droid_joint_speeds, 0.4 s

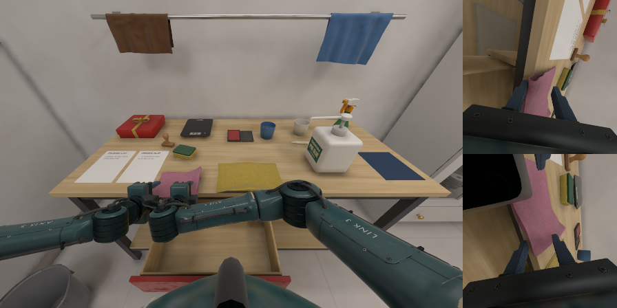R joints 64 -10 -98 86 8 -95 8, 465 146 777, 84 1 -54, 54 0 84, 45. L joints 61 70 -97 130 -3 -60 4, 466 265 776, 85 0 -53, 53 -1 85, 45. Torso joints 276. Base. Head 0 38. Camera 116 0 1217, 79 0 -62, 0 -100 0

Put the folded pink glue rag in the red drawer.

[0.02, 0.00, 0.03, 0.02, 0.02, -0.02, -0.02, 0.59, 0.04, 0.02, 0.03, 0.03, 0.07, -0.01, -0.05, 0.59, 0.000, 0.000, 0.000, 0.000, 0.00, 0.00]
